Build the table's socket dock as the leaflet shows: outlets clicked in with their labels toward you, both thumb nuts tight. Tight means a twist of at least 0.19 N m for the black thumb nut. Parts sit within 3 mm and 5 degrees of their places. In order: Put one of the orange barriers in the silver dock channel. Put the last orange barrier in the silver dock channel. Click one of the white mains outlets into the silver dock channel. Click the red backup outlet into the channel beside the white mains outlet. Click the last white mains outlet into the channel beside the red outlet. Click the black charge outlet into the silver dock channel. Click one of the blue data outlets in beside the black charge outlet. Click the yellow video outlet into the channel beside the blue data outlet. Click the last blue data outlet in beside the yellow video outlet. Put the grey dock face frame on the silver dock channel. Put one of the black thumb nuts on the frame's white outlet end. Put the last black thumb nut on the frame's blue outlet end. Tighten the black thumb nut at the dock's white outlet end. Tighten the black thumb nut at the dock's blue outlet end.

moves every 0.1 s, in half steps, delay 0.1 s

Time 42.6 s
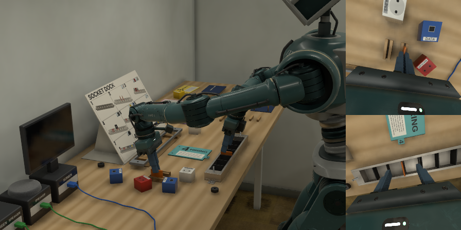C519 R546675664478597509538499593067e590629727 L484682627522597491462500407003e517611575

R470476589498498492500 L515436513
R465494601496500492500 L535426526
R463500604496500492500 L562446545
R461500604496498492500 L583474562e497490516
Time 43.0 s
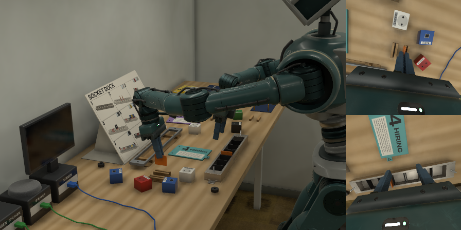C519 R540671684484598507537499593067e597621736 L489669631522597492462501407003e516605572

R463500604498498492500 L595492570
R463500606498500492500 L597498572
R463500604496500492500 L597500572
R463500604496498492500 L595500572
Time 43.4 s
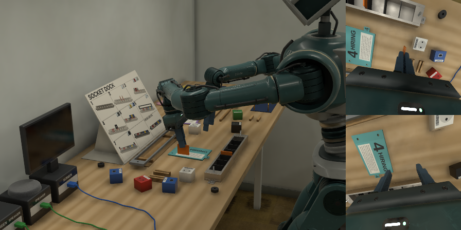C519 R532671708490599504536500593067e603616742 L510667646522597491462500407003e516605577

R461500606498498492500 L597502572500500500500e511508557
R463500604498498492500 L597502570e513504563
R468500595498498492500 L595500570
R470502581498500494500 L593500570
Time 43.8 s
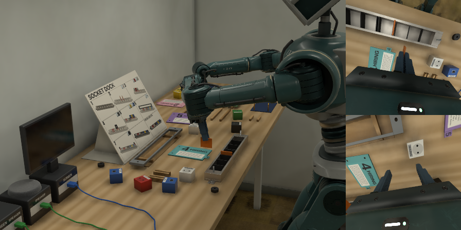C519 R524671731497600501535500594067e601613742 L532667662522597491462500407003e519607589

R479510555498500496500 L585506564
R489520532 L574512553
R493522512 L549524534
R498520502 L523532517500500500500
